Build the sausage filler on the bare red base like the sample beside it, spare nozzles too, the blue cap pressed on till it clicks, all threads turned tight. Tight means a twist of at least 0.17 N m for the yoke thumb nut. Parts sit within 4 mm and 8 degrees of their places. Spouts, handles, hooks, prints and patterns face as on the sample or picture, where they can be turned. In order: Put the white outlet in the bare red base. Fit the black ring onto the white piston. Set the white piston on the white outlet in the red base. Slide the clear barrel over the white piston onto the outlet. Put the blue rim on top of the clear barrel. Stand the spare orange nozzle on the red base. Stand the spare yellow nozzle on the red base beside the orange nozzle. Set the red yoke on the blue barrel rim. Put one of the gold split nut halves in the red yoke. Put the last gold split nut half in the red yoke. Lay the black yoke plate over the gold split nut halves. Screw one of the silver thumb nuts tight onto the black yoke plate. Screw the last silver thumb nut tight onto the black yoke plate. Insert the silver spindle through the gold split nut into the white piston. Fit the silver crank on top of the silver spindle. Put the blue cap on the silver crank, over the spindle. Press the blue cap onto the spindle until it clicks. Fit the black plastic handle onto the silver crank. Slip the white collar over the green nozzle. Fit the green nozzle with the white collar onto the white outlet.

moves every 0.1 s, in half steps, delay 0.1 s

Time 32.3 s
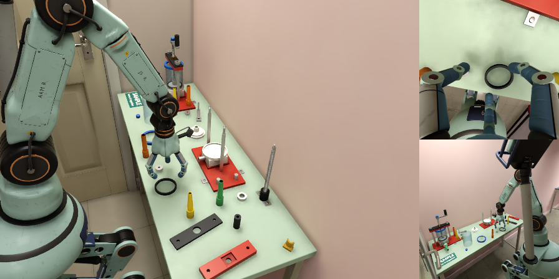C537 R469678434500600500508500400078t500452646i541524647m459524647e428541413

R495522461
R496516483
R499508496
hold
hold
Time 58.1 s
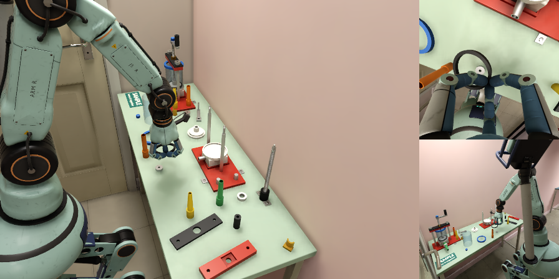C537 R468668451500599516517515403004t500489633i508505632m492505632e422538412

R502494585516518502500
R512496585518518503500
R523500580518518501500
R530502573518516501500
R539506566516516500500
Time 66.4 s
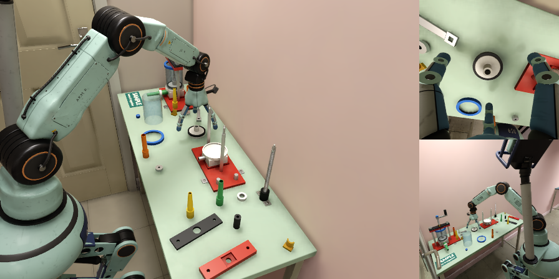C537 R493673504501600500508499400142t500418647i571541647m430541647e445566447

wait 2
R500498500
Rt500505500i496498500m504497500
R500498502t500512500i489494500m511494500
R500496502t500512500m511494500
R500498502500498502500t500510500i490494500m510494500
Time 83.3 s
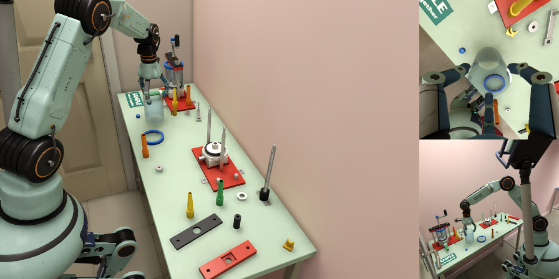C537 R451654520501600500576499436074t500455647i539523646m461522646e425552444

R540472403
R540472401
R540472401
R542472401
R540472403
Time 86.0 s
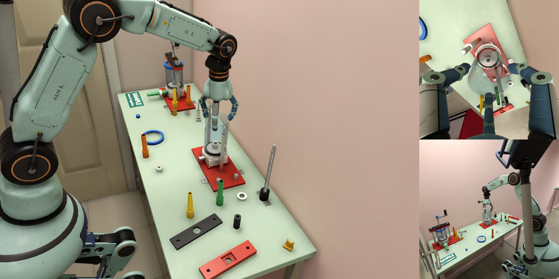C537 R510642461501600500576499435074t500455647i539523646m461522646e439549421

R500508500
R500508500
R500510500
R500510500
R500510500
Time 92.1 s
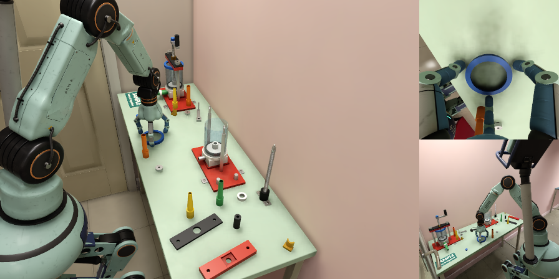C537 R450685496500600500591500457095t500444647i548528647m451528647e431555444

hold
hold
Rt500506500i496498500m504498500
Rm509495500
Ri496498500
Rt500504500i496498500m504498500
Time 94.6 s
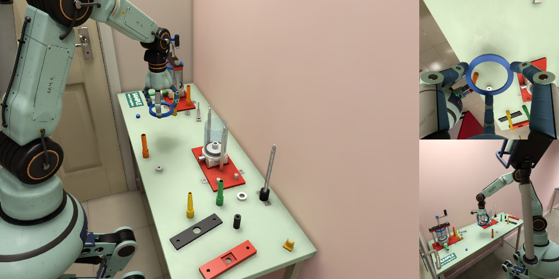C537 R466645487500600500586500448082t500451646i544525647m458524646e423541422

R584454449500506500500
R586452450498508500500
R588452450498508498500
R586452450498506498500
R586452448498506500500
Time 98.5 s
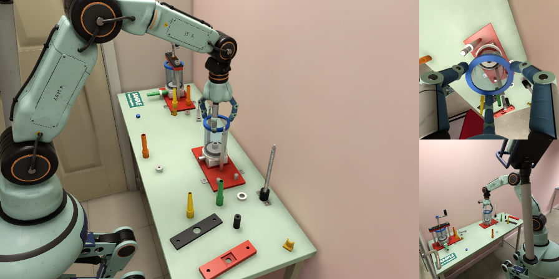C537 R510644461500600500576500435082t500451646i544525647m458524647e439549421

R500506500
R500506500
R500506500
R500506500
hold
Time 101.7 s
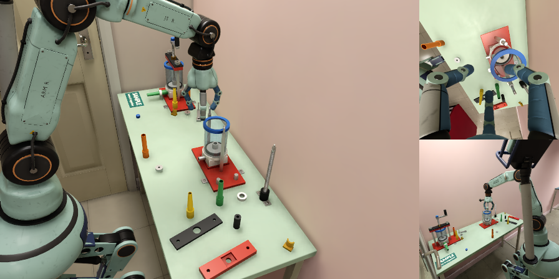C537 R493630461501600501591499459056t500464647i532518647m468518647e422539413

R395462497500468502500t500512500i489494500m511494500
R395464503500468502500
R396468507498466502500t500505499i494496498m506496498
R395474517498458502500t500504500i496497500m504497500
R399488528500450502500t500504499i495497498m505497498
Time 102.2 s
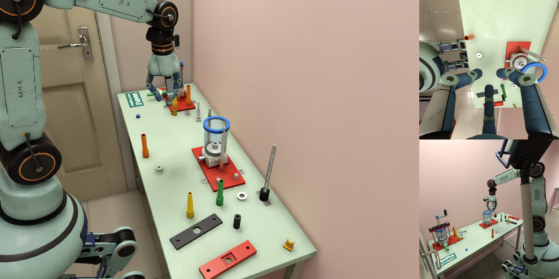C537 R465621461501600500599499489028t500478646i519511646m481511646e405533399

R414524534500448502500t500508497i490494496m510494496
R437562533500450502500t500502499i498499499m503499499
R464590523500456502500t500505498i494497497m506497497
R484602510500460502500t500497502i504503503m495503503
R496606501500462502500t500497502
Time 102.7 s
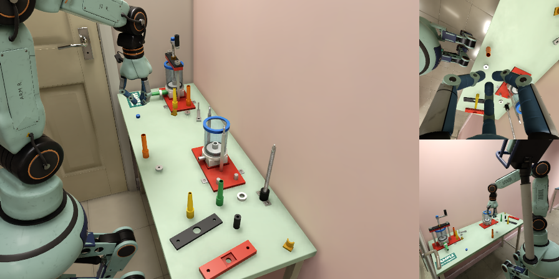C537 R447634468501600500594499534013t500484644i512507644m488507644e408534401

R500602500500466500500m495503503
R502586500502472500500
R500566502502480500500
R500542500500490500500
R500522500
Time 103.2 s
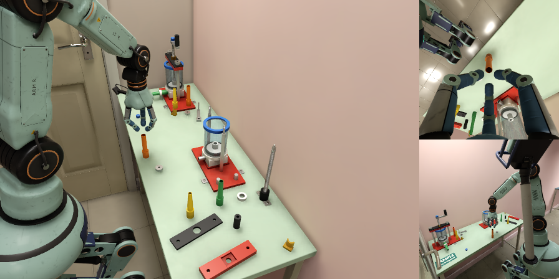C537 R447657468500600500582500557022t500481647i516510647m483510647e415537412

hold
hold
hold
R500508500
R500518500
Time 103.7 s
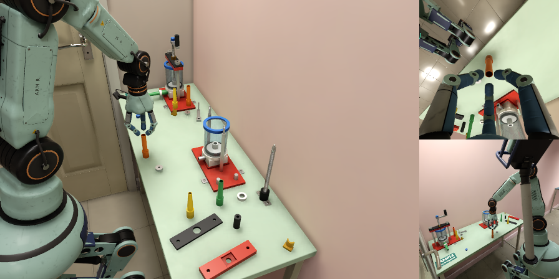C537 R447659468500600500582500557022t500481647i516510647m483510647e416537413

R500530500502500500500
R500542500
R498546500
R498542502
R500538502
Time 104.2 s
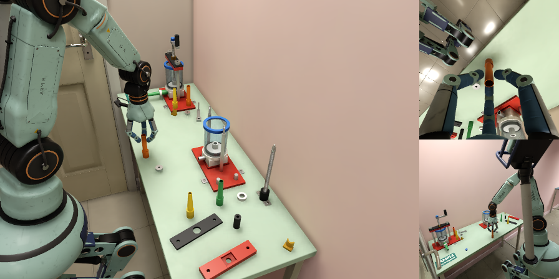C537 R447669468500600501582500557022t500481647i516510647m483510647e421540419

R500534500
R500526500
R500516500
hold
R500502500
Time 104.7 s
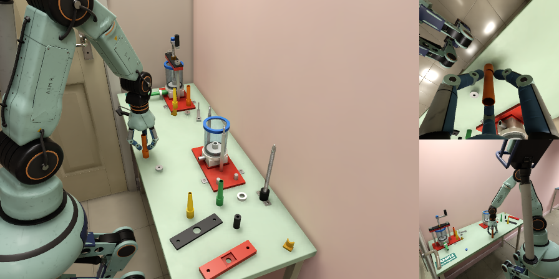C537 R447676468500600501582500557022t500481647i516510647m483510647e423542423

hold
Rt500505500i496497500m504497500
hold
Rt500505500i496497500m505497500
Rt500505500i495497500m505497500
Rt500501499i499499499m502499499
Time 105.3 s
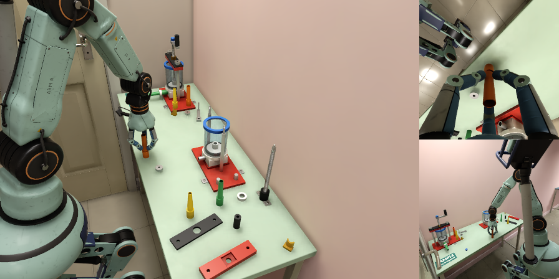C537 R447676469500600501582500557015t500485647i513508647m486508647e423542423

Rt500506497i493496496m507496496
Rt500510494i487493491m513492491
Rt500514493i483491489m517490489
Ri484491490
Rt500512494m516491491
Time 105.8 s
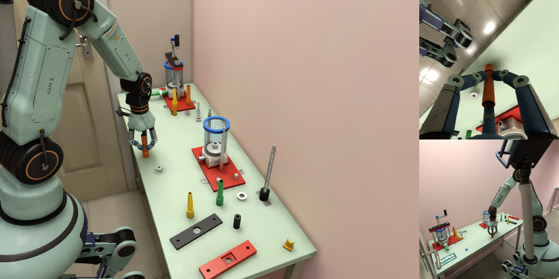C537 R447676469500600501582500557011t500486646i512506646m488507646e423542423

Rt500508496i490494495m511494494
hold
Rm511493494
R500496500
R500488500
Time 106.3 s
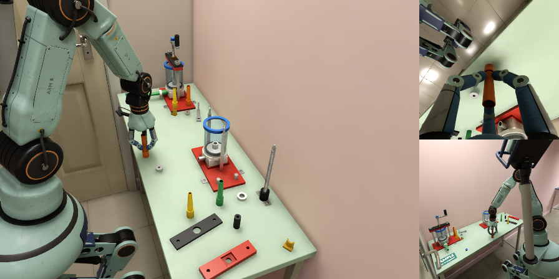C537 R447675468500600501582500557012t500486646i512506646m488507646e423542423

R500470498500498500500
R502446498
R512428486500496500500
R533422464500494500500
R552426445498494500500t500510495i487494493m512492493
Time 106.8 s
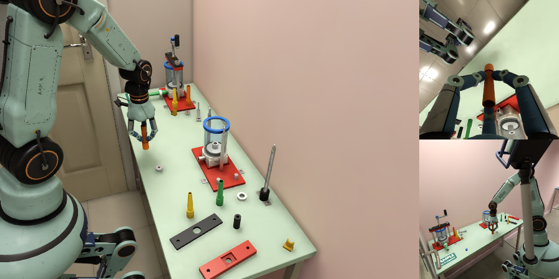C537 R450660465500600501580499559012t500486646i512506646m488507646e416537412

R562438436498494500500t500511495i486493492m514491492
R570446435498494500500t500513494i484492491m515490491
R577452440498494500500
R586454448496494499500t500512494m516490490
R593458457496494499500
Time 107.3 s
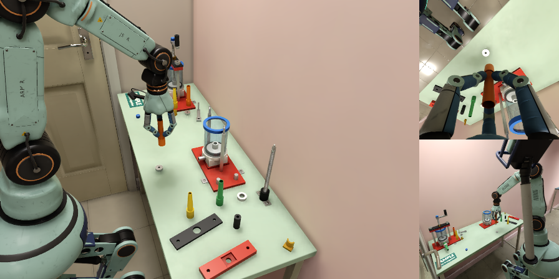C537 R470645449500600500577500564011t500487646i512507646m488507646e411535406

R600462466498494498500
R603466470498494498500
R602468476
R606470481498496500500
R605472483498494498500
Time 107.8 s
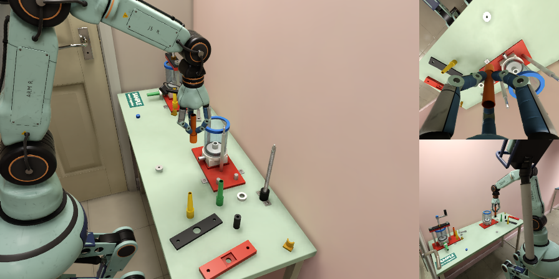C537 R497636441499600500574501567011t500487646i512507646m488507646e424539410

R605472485498494498500
R603480484498494498500
R603496484498494498500
R585530488498492498500
R558570492498492498500
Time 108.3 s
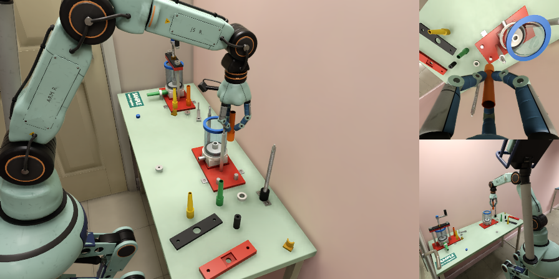C537 R524634437500600499569501572011t500487646i512507646m488507646e443550414

R527598496498494498500
R510610499498494498500
R500602502500494498500
R498590502
R500570500500498500500
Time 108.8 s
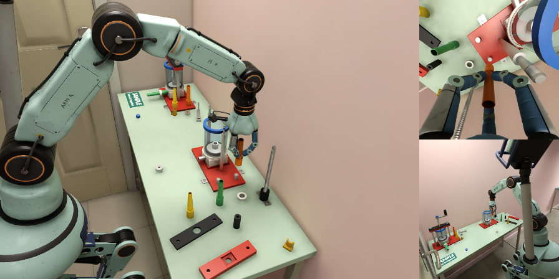C537 R528661437501600498565501576011t500487646i512507646m488507646e453558417

R500544500
R500520500
R498506500
hold
hold
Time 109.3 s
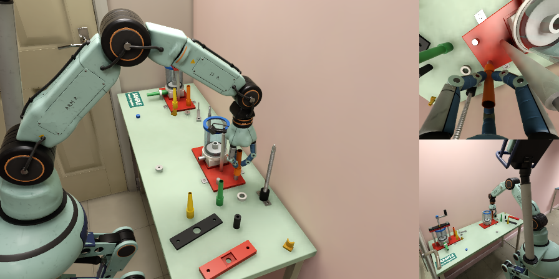C537 R528667437501600498565501576011t500487646i512507646m488507646e455560418

hold
R500500502
R498502502
R498504502502500500500
R498504500
R500506500
R500510500
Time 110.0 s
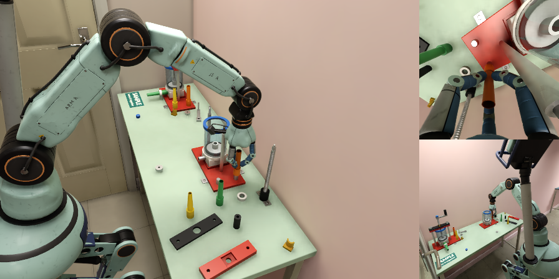C537 R527668437500600499565501576011t500487646i512507646m488507646e455560418

R500512502
R500510500
R500510500
R500512500
R500512500i486491491
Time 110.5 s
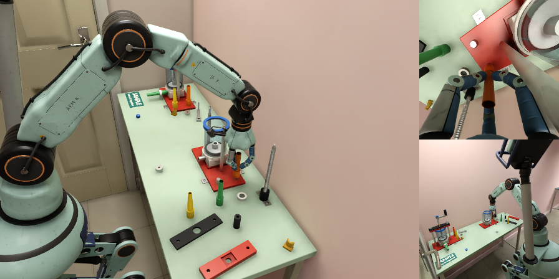C537 R527670437501600499565501576011t500487646i512507646m488507646e456561418

R500512500
R500512500
R500512500
R500508500t500511495i488493494m514492492
R500500500t500509496i490495495m511493494
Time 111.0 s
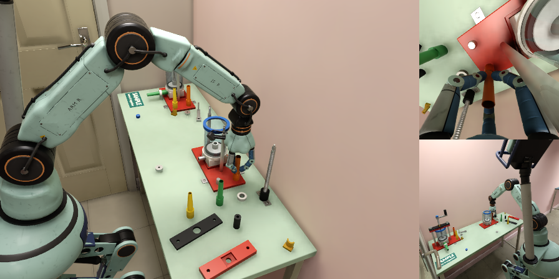C537 R527673437501600499565501576011t500487646i512506646m488507646e457562418

Rt500510495i489494494m513492493
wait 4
Rm512492493
Rt500505498i495497498m506496497
Rt500499500i501500500m499500500
Rt500497500i502501500m498501500
Rt500496500i504502500m496502500
hold
Rt500498500
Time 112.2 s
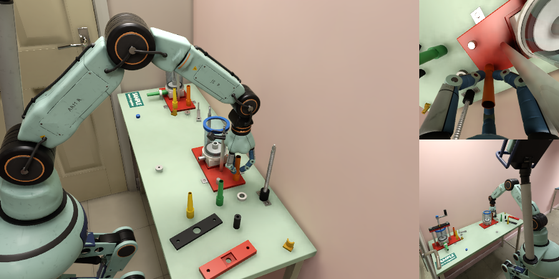C537 R527673437501600499565501576019t500482647i515508646m484509647e457563418

Rt500498500
Ri501501500
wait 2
R500492500
R500482500
R500460500
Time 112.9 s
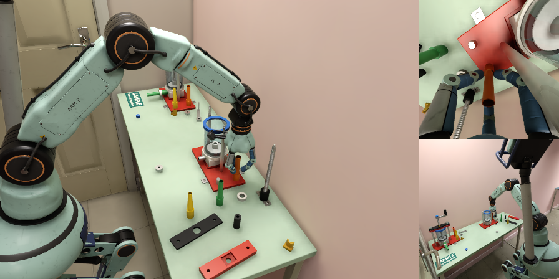C537 R527672437501600499565501576023t500481647i517510646m483509647e457562418

R500438500
R500414500
R498398500
R495392495
R488400488
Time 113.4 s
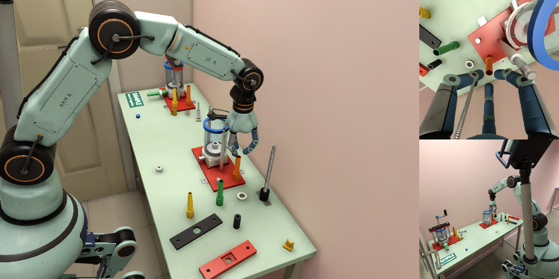C537 R527648437501600499565500576023t500481647i517510646m483509647e448554415

R465430465
R442468441502498502500
R431506432
R431532430500500500500
R430544427
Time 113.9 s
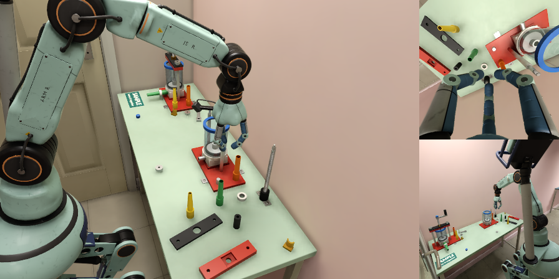C537 R512642422501600500565500576023t500481647i517510646m483509647e434543409

R429544429
R428546427
R429544429500500502500
R440540441
R452536453
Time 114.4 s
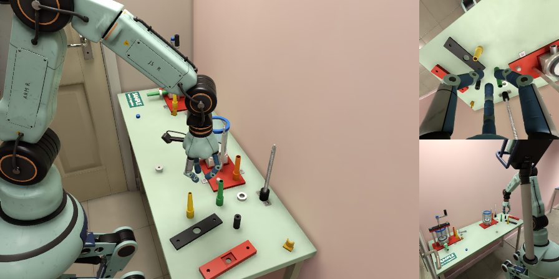C537 R494654404501600500565499576023t500481647i517510646m483509647e424539405

R470530471
R488520488
R498510498
hold
hold
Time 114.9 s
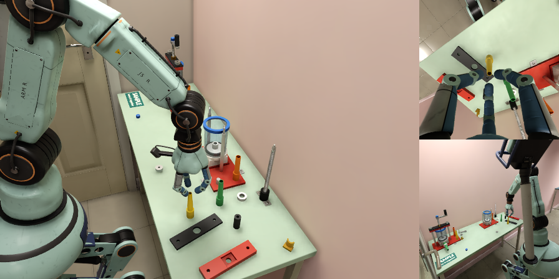C537 R490659400500600500565500576023t500481647i517510646m483509647e424539405

R500500500
R500502500
R500508500
R500516500
R498530502
R498542502502500500500
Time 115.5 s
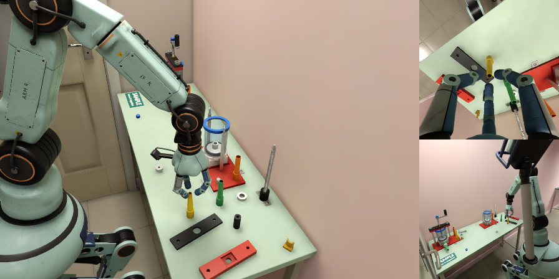C537 R490662400500600500565500576023t500481647i517510646m483509647e427540405

R500546500
R500542500
R500540500
R500534500
R500526500
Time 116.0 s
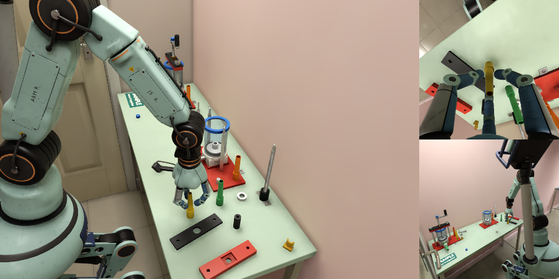C537 R490674400500600501565500576023t500481647i517510646m483509647e435543404

R500516500
hold
hold
Rt500505500i496498500m505498500
hold
Rt500505500i496498500m505498500
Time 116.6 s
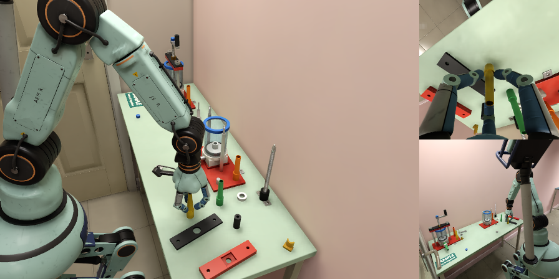C537 R490676400500600501565499576019t500483647i516509647m485509647e436544404

Rt500505500i496497500m505497500
Rt500502499i498498499m503498498
Rt500506497i491495495m509494495
Rt500511494i485492491m514491491
Rt500513493i484491490m516491490
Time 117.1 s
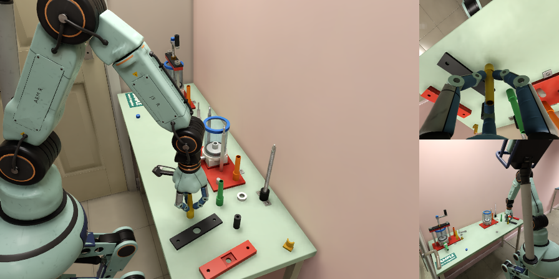C537 R490676400500600501565499576012t500486647i513507646m488507647e436544404

hold
hold
R500494502
R501486504
R507478525
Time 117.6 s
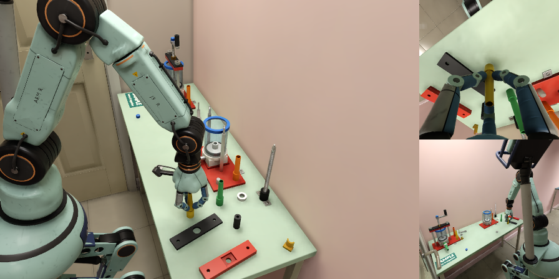C537 R490675400500600501565499576011t500487646i512507646m488507646e435544404

R515472549
R532472571
R549476584498500502500
R563480584
R572482579
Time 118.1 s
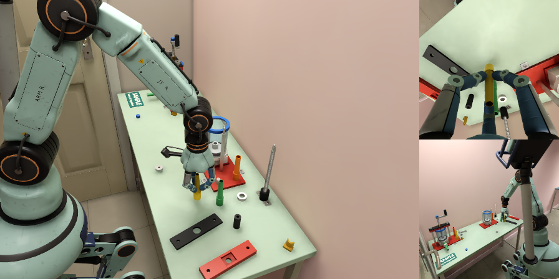C537 R498668417499600499565501576011t500487646i512507646m488507646e437545410

R567486566500500498500
R555492552
R536502533
R518508517
R507506505
